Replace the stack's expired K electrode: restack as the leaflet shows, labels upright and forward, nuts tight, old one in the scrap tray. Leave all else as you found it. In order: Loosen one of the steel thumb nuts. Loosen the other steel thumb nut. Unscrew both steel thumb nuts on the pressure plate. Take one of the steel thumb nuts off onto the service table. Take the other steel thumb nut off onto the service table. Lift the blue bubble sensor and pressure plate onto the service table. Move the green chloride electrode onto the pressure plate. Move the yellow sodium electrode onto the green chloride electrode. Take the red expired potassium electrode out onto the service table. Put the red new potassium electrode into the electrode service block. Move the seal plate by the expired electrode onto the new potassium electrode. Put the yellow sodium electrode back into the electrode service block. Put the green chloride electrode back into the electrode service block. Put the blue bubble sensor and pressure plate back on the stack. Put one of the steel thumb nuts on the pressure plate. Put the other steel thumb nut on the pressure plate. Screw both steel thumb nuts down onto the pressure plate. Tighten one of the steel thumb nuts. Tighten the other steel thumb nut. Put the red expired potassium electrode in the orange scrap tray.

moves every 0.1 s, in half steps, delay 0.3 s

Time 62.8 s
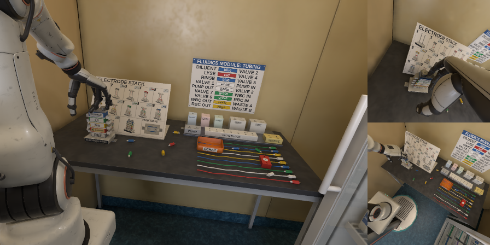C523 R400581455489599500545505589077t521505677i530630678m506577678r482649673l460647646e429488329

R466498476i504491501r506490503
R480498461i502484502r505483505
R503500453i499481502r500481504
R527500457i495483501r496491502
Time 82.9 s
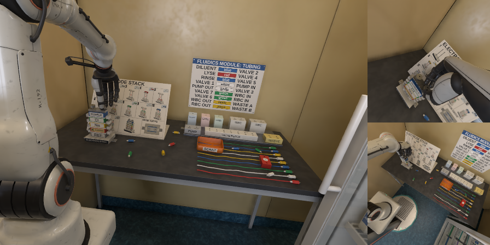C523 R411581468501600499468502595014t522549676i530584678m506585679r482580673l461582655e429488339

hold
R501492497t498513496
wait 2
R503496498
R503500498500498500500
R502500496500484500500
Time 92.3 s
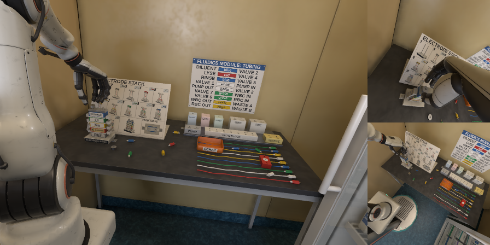C523 R398576470500600499540501592033t521539676i530594678m505594678r482595673l461598655e424489343

R502508496t500504500i500496500m500495500r500494500l500494500
R502518496
R502522499t500504500m500494499r500494499l501494500
R502518499t500503500i500496500m500495500r500494499l501494500
Rt500503500m500495500r500495500l500494500
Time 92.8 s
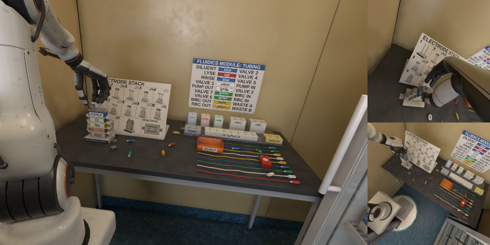C523 R398577470500600499539501592028t521541676i530591678m505591678r482592673l460594655e424489343

R501504497t500503500i500496500m500499500r500496500l500494500
R501500497t500504500i500496500m500501499r500495500l500494500
Rt500504500i500496500r500495500l500494500
Rt500499500i500499500r500495500l500494500
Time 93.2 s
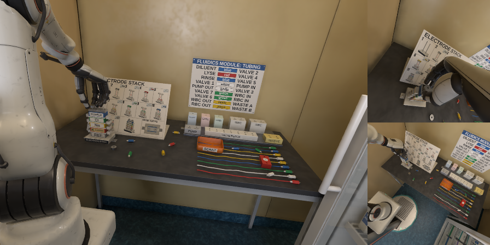C523 R398581470500600499540501592019t521545676i530587678m505586678r482585673l461586655e424489344

R502498499500498500500t500504499i499499499m501498500r500501500l500502500
R502498499500490500500t501510497i499496498m501496499r500502500
R503496498500482500500t501514496i499493498m500496499
R503496498500470500500m500496499
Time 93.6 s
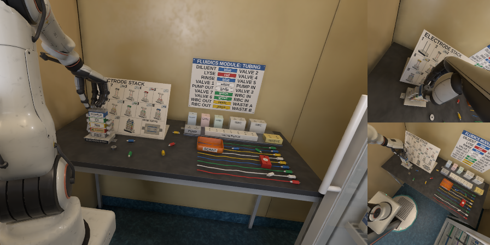C523 R398581470500600499539501592018t521547677i530585678m505587677r482579673l461579655e424489344

R502496496500462500500i500492498m500495499r500499500
R502496496501458502500m500494498
R503496498501456502500t501512497l500499500
R503496498501456502500
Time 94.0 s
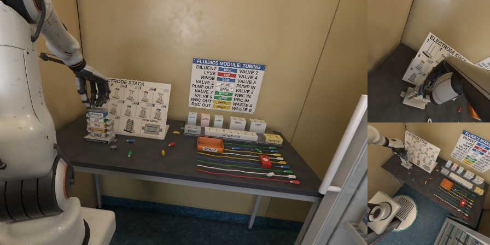C523 R398581470501600499523501597014t522550676i530584678m505586678r482581673l461583655e425489342

R503496498501456502500
R505496497501458502500
R503496498501464502500
R503498498499478503500
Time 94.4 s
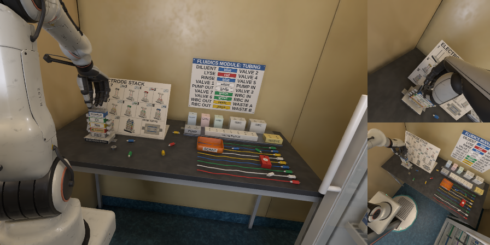C523 R398581469501600499490501599014t522550676i530584678m505586678r482580673l461583655e427488340

R502498499
hold
hold
R502496499
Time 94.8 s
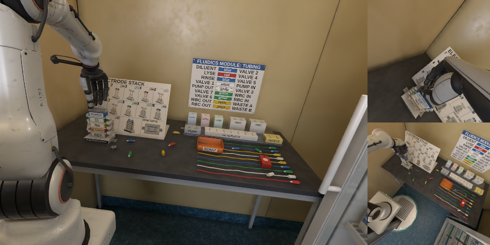C523 R399580469501600499468501595014t522550676i530584678m505586678r482580673l461582655e427488341

R502494499
R502490499
R502486499
R501472497
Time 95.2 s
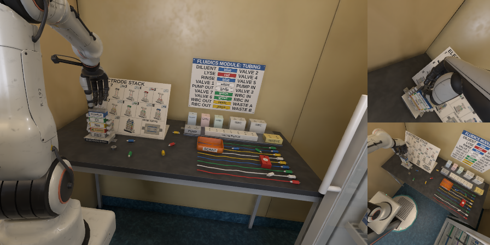C523 R398580469500600499468501595014t522550676i530584678m505586678r482580673l461582655e427488341

R499460491502502499500
R487466465500510500500
R473484439500518500500
R465518423500522500500
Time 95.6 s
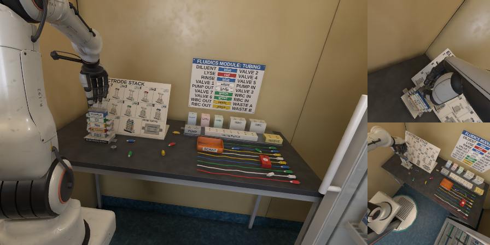C523 R398576469500600499469501595014t522550676i530584678m505586678r482580673l461582655e428488340

R463544419500524500500
R465558418499524498500
R464562421497522499500
R467568429498520501500
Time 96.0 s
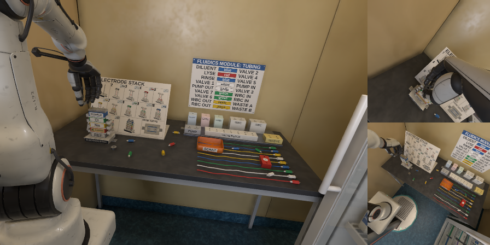C523 R393576456500600500482500598014t522550676i530584678m505586678r482580673l461582655e429488329

R471576436498520501500
R477584446498516501500t500512496m501494498
R481594455497512499500
R487596468496510500500
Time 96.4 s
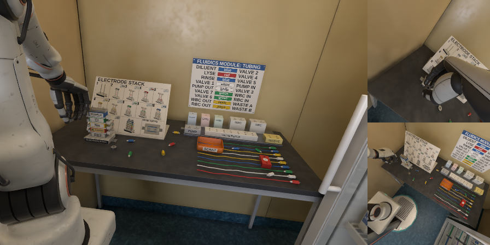C523 R386590440501600500499500600014t522550676i530584678m505586678r482580673l461582655e433488321

R491594478
R497576488
R501556494
R501532497501502502500
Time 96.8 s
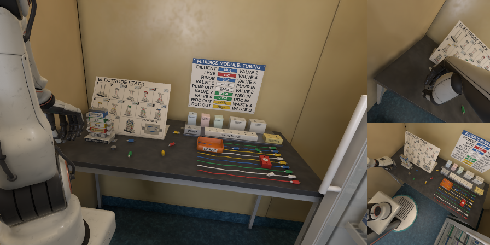C523 R382610432501600499508501600014t521550676i530584678m505586678r482580673l461582655e431488326

R502518499
R502506499
Rt500508498i499495499m501495498
R502500499
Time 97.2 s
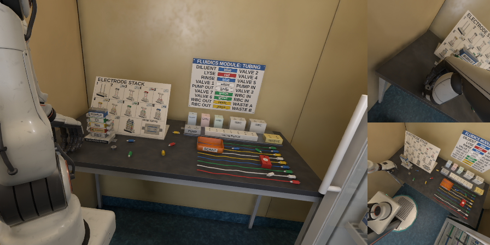C523 R381621431501600499509501600014t521550676i530584678m505586678r482580673l461582655e427488333

hold
Rt500506498i500497499m500496498
Rt500502499i500499499m500499499
Rt500500499i500501500m500501500l500501500
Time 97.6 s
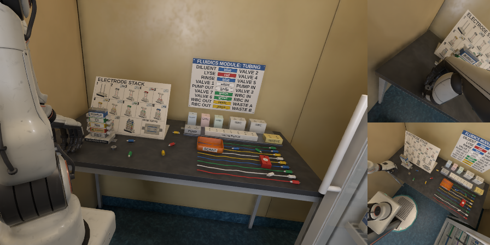C523 R381622431500600499509501600015t521549676i530584678m506585678r482580673l461582655e426488334

Rt500499500i500502500m500502500r500502500l500502500
Rt500499500i500503500m500502500r500503500l500503500
R502498499t500498500i500503500m500503500r500503500l500503500
R502492499t500495500i500507500m500506500r500507500l500507500
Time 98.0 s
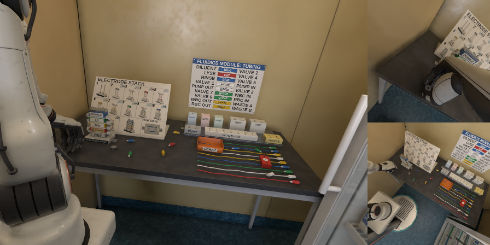C523 R381622431500600499509501600017t521547676i530584678m506586678r482580673l461583655e426488334

R503468501t500489500i500512500m500510500r500512500l501511500
R502438503t500485500i500515500m500513500r500512500l500513500
R504412507t500483500i500516500m500515500r500514500l501516500
R510400512502500499500t500483500i500516500m500516500r500515500l501518500
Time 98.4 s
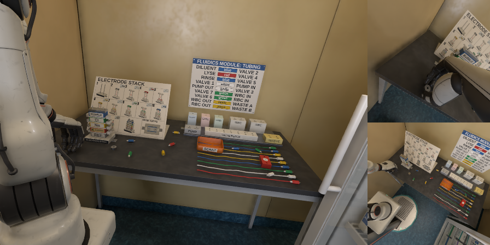C523 R381621430501600499509501600027t521543676i530590678m506592678r482587673l461589655e426488333

R518398524r500516500l500515499
R524404534r500512500l499510499
R530410547500500500500
R537418555502500499500
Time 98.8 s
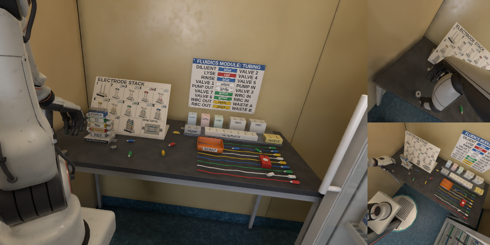C523 R383602433501600500509500600068t521522676i530611678m506612678r482606673l462611656e433488324

R542430563
R547438570504500500500
R552442574
R552450574504502500500
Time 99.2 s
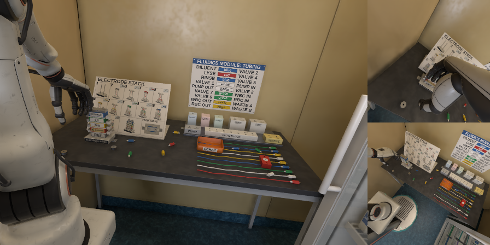C523 R389583443500600500509499600074t521519676i530614678m506614678r482615673l461618655e434488320

R550476572506502498500
R547510567
R532546543
R513568518
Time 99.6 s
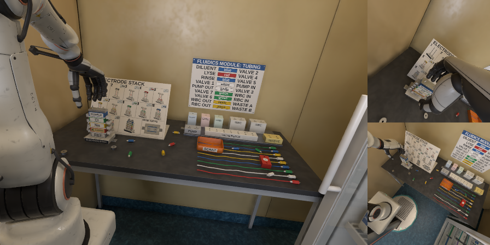C523 R399572460500600502509498600074t521518676i530614678m506614678r482615673l461618655e430488326

R504570502
R501558497
R500534496
hold
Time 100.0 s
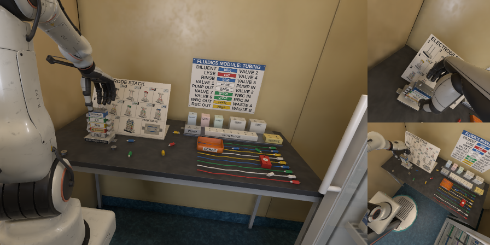C523 R405583468501600503509497600074t521519676i530614678m506614678r482615673l461618655e428488335

hold
hold
Rt502512500i500491500m500491500
Rt502517501i501494501m499494502
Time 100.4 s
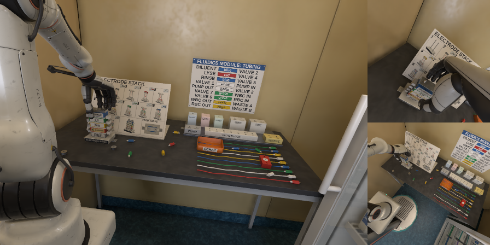C523 R405589468501600504510496599074t521519676i530614678m506614678r482615673l461618655e427488338

Rt502516501i501494501m499494502
Rt502516500i501494501m499494502
Rt502515500i500494501m500492501
Rt501510500i500494501m500491500
